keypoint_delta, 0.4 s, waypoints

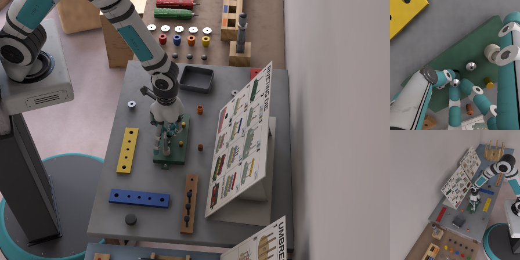R -90 1295 1022, 0 100 0, 100 0 -8, 11, tips 0 -13 147, 97 -32 142, 8 11 147, -8 11 147, -89 -29 145. Base. Camera 1346, 0 79 62, 100 0 0

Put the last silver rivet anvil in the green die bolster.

R500504499512500500489500502t500508496i502499499m496495497r504493496l499499500 B500500500
